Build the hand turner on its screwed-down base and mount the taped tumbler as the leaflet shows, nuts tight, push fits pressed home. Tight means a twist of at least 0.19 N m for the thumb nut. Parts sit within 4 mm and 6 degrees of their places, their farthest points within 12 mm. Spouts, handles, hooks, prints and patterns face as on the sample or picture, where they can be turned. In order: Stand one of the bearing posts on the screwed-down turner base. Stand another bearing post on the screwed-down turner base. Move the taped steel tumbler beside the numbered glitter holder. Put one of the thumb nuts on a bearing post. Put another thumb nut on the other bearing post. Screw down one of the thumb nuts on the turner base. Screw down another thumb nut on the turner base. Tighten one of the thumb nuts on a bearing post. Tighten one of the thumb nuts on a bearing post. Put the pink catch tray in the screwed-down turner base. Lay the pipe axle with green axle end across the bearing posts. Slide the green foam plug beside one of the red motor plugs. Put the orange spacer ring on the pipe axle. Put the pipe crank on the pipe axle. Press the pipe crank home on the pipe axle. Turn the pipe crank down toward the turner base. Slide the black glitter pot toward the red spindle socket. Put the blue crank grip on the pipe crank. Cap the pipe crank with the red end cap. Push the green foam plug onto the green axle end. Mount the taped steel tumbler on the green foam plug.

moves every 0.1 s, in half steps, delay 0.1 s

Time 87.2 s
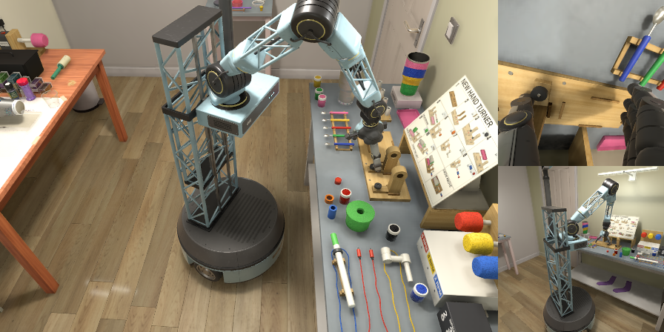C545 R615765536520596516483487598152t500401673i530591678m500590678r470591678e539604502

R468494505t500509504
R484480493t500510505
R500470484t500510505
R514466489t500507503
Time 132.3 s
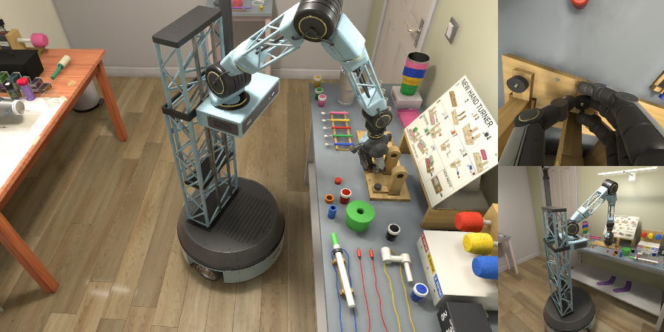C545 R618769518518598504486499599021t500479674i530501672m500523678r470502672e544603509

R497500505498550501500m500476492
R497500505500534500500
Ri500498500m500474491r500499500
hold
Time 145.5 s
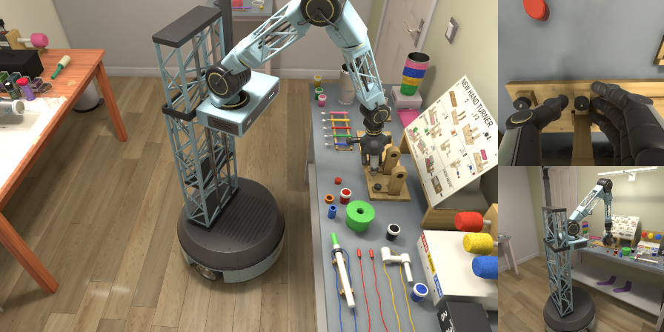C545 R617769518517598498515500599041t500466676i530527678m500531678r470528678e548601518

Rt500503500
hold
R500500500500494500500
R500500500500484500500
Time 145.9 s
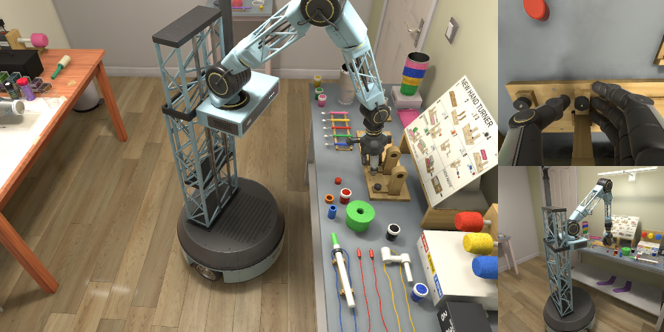C545 R617769518517598498514500599037t500469676i530528678m500529678r470528678e547601518

R500500497501468502500
R500500497501452502500
R502500496500436500500
R502500499502424499500
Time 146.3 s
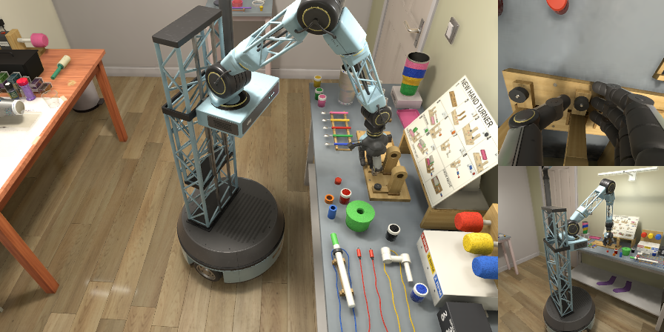C545 R617769518516599503483500599037t500469676i530528678m500529678r470528678e543604506

R503500500502420499500
R503500497502422499500
R503498500502440499500
R502498499502468499500
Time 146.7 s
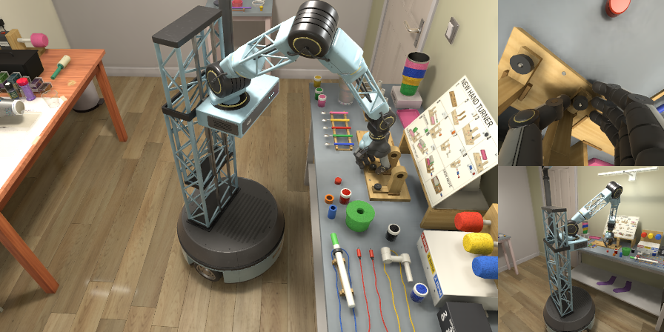C545 R618769518513599511437500578037t500469676i530528678m500529678r470528678e536614489

R500500500
R501500502500500500500
R501500502
R500500500t500502500i500499500m500498500r500499500
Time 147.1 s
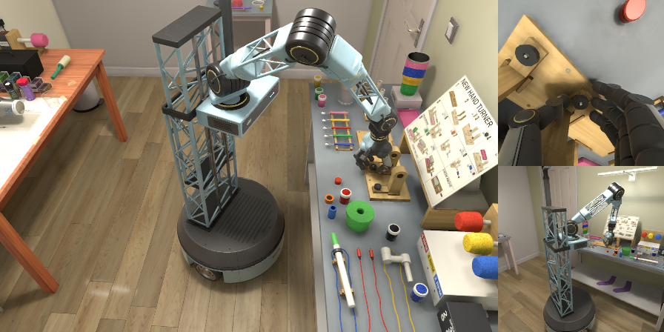C545 R618769518512599512434500575037t500469676i530528678m500529678r470528678e536614487

Rt500505500i500496500m500495500r500496500
R500502500t500505500m500495500
Rt500505500i500496500m500495500r500496500
R500502500t500505500i500496501m500494500r500496501
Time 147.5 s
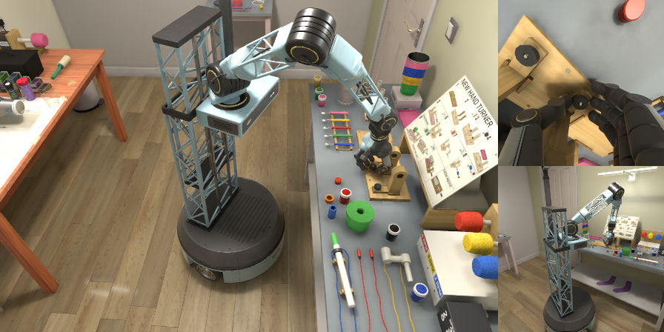C545 R618769518512599512434499575030t500473676i530524678m500526679r470524678e536615487

Rt500501500i500496501r500496501
Rt500500499i500496500m500493499r500495500
Ri500494500m500492499r500494500
R500502500499500498500i500494500r500494500
R502502499499504498500t500501500i500495500m500492499r500494500
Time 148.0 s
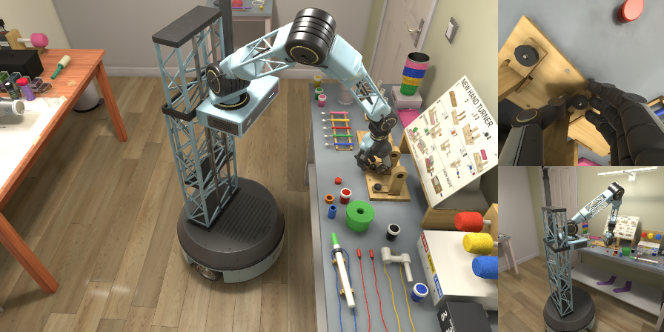C545 R617769518512599512434499575030t500472676i530518678m500525679r470518678e536614487

R502504499499508498500t500501500i500495500m500492499r500495500
R502504499500516500500m500492499
R502504499500526500500t500505499i500497499m500495498r500497499
R502504499497538500500t500516494i500493496m500490496r500493496
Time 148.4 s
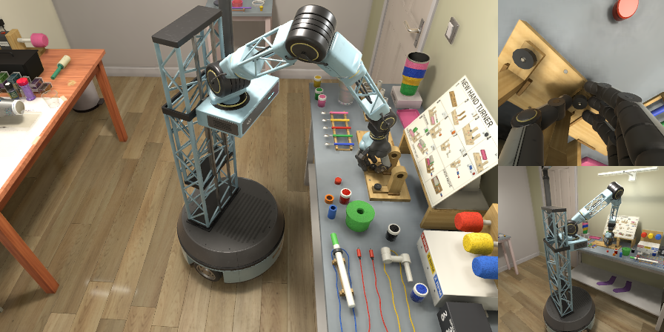C545 R617769518513599511442499581027t500473676i530513678m500523679r470513678e537612490

R500504500497546500500t500526489i500488494m500484494r500488494
R500504500497552500500t500527487i500488494m500481493r500487494
R498502501499558498500t500526489i500491497m500480494
R495502504497558500500m500479493r500495499
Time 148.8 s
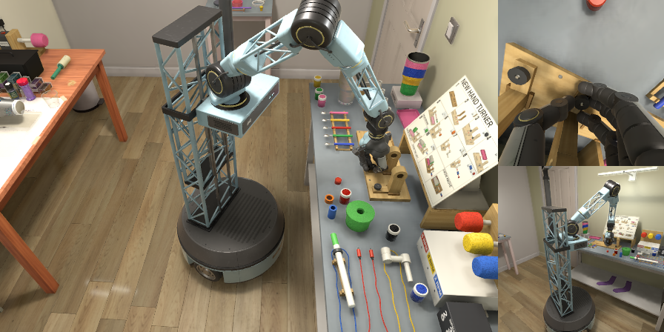C545 R618769518516599505472499596021t500479674i530501672m500524678r470500672e541606501

R494502505497558500500m500478493
R495502507498556501500
R495502507498550501500m500477493
R499502506498532501500
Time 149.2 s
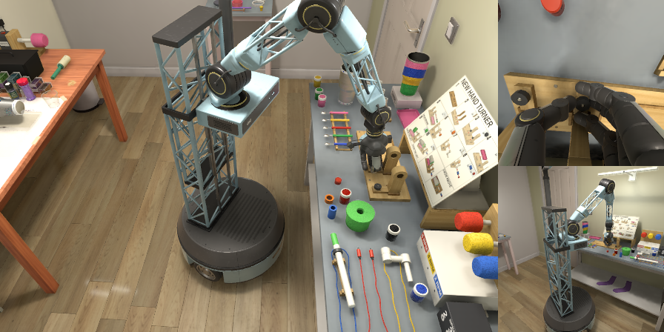C545 R617769518517599499509499600020t500481673i530499672m500524679r470498672e546602514

R503500503499514498500i500499500m500476492r500498500
hold
hold
Rt500521491i500499500m500474492
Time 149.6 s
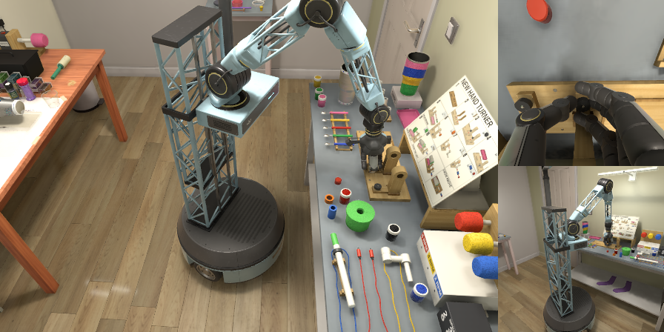C545 R617769518517599498514500599019t500482673i530498672m500524679r470496672e547601516

Rt500511496m500487497
Rt500501500i500501500m500499500r500501500
R504502505t500499500m500501500
Ri500502500r500502500
Rt500500499i500502500m500501499r500502500
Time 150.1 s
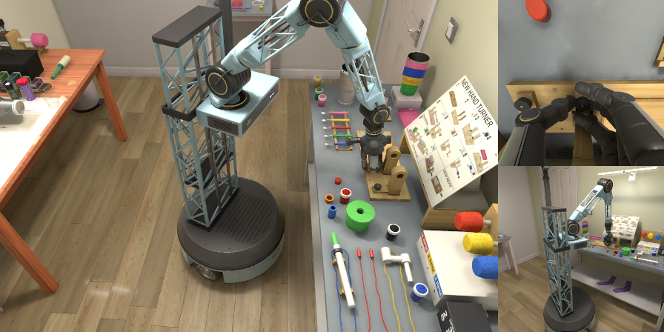C545 R617769518517598498514500599024t500478674i530499672m500525679r470497672e547601517

Ri500502500m500501499r500502500
Rt500497499i500506501m500505499r500506501
Rt500490501i500517504m500507500r500517504
Rt500485501i500522505m500508500r500525505
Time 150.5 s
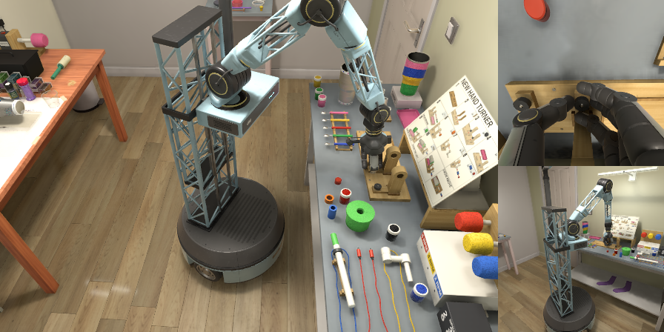C545 R617769518517598498515500599031t500475674i530505673m500529678r470504673e548601518

Rt500486501i500523504m500504500r500522504
Rt500494501m500500499r500517502
Rt500500501i500509501m500498500r500509501
Rt500503501i500504501m500497500
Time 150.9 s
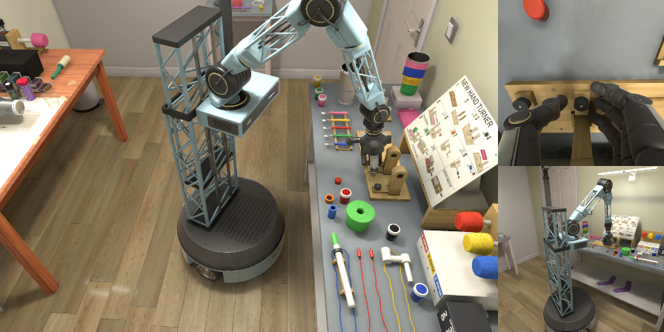C545 R617769518517598498515500599045t500464675i530527677m500532678r470527678e548601518

Rt500503500m500497500
Rt500503500r500501500
Ri500501500
hold
R500500500500498500500
R502498499500478500500
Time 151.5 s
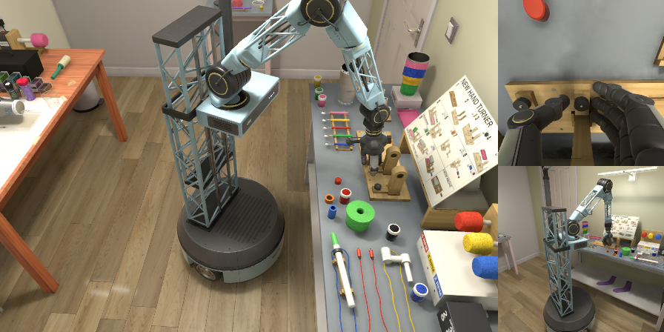C545 R617769518517598498515500599039t500468676i530529678m500530678r470529678e548601518

R503496497500454500500
R502498496500434500500
R502498499502426499500
R502500499502424499500
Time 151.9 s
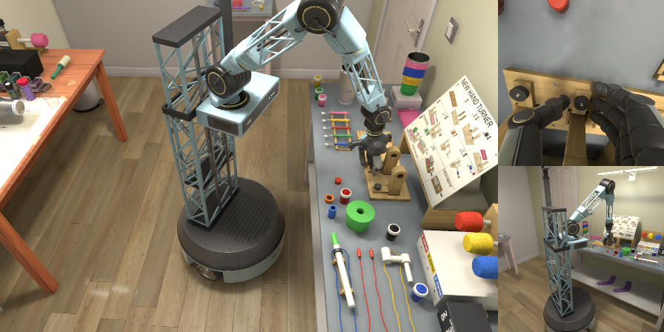C545 R617769518517599503481501598038t500468676i530529678m500530678r470529678e542605503

R502498496502430499500
R502500496502442499500
R502500499502466499500
hold
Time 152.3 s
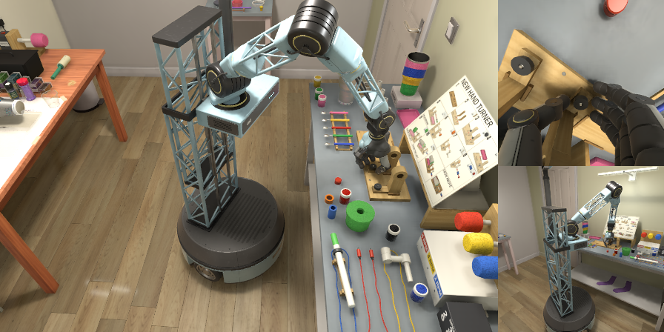C545 R618769518514598510441500580038t500468676i530529678m500530678r470529678e536613489

hold
hold
hold
hold
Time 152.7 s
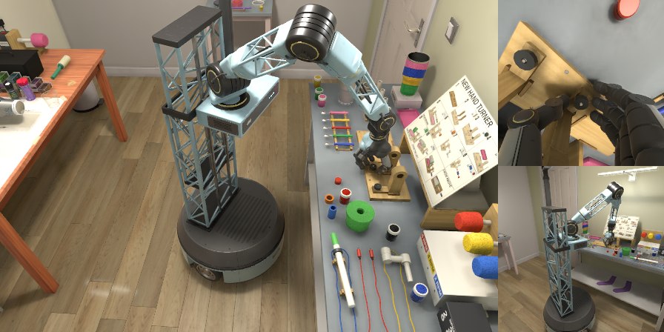C545 R618769518514598511439500579038t500468676i530529678m500530678r470529678e536613489

Rt500515500m500492501
Rt500524493m500484495
Rt500524493m500484495
Rt500526489m500484494
Rt500527488
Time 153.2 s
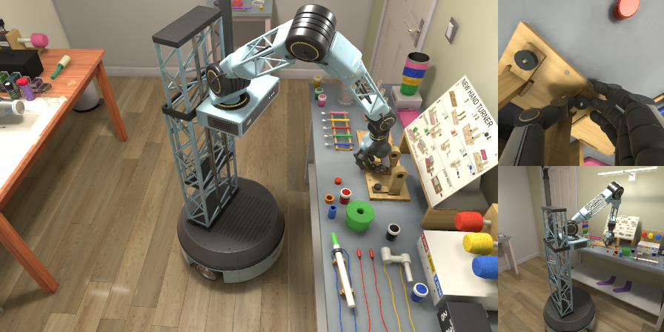C545 R618769517514598511439500579025t500478675i530529678m500527678r470529678e536613488

Rt500527486
Rm500481494
Rt500525487m500480494
hold
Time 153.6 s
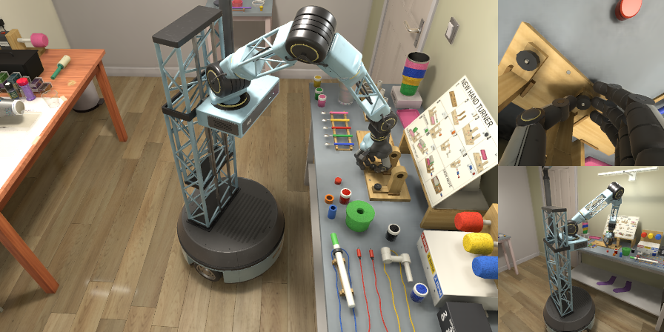C545 R618769517514598511439499580025t500481674i530529678m500529678r470529678e536614488

hold
R492500512m500479493
R488502517497500500500
R487502521497502500500
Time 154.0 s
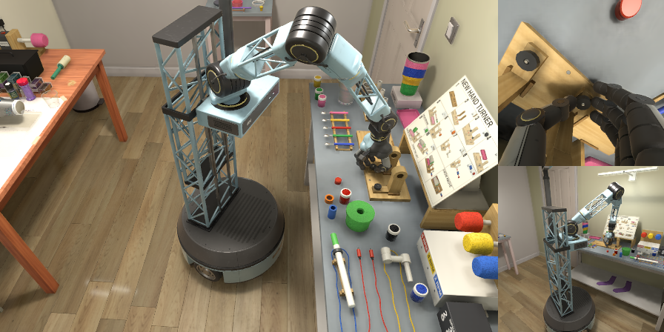C545 R618769517514598511440500580025t500480674i530529678m500528678r470529678e536613488

R483500524498506501500m500482495
R485500523500514500500
R489500522500524500500
R491502523500536500500
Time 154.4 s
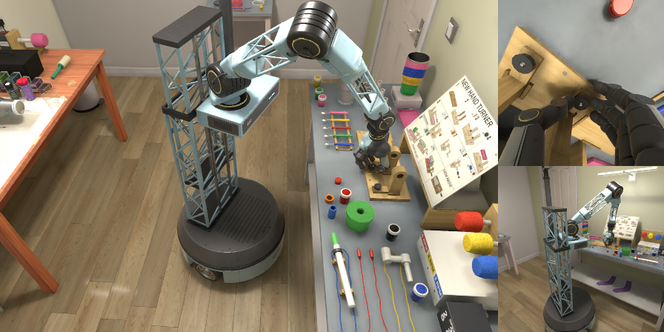C545 R617769518515598509447500585025t500477675i530529678m500525678r470529678e537610493

R493502524500544503500t500529486m500485495
R493502524501552502500
R493502524501554502500m500486495
R495502522500554500500
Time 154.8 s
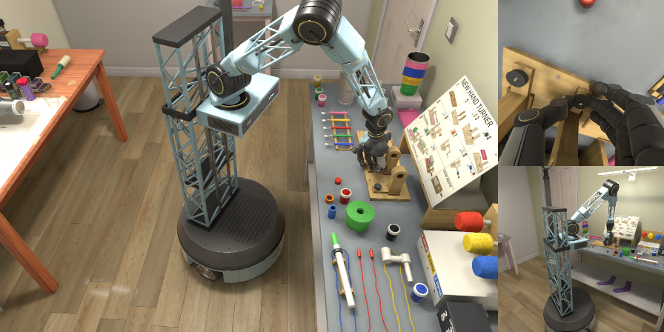C545 R618769519518598504478500598021t500477675i530529678m500521677r470529678e543605505

R495502522500550503500m500486495
R498500523501548502500
R498502523501542502500
R497502521500526500500
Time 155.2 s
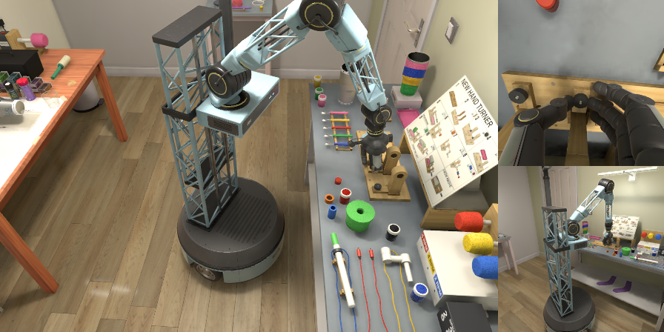C545 R619769519518598498510500599021t500477675i530529678m500521677r470529678e547601516

R497502521
R494502521501504502500
hold
hold
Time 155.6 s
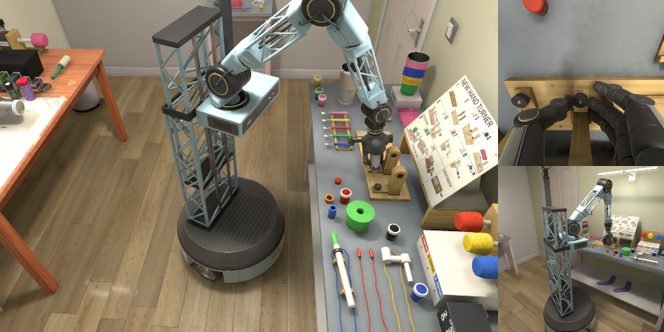C545 R619769519518598497515501599021t500477675i530529678m500521677r470529678e548601519

R493502511t500515494m500493498
R492502499t500501500m500499500
R492502499t500499500i500501500m500501500r500501500
Rt500499500
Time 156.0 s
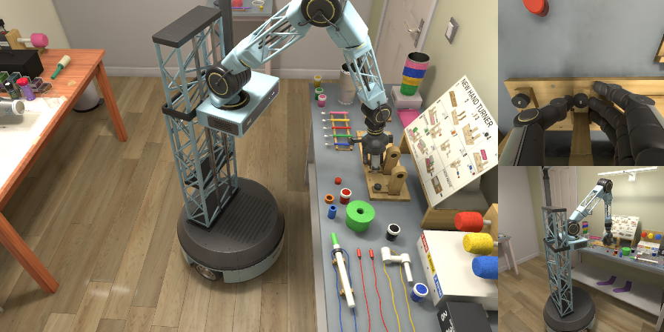C545 R618769519517598497514500599024t500475675i530530678m500523677r470529678e548601518

Rt500499500i500502500r500502500
R497502500t500499500i500502500m500501500r500502500
Rt500497500i500504500m500503500r500504500
Rt500497499i500502500m500504500r500502500
R496492498i500501500r500501500
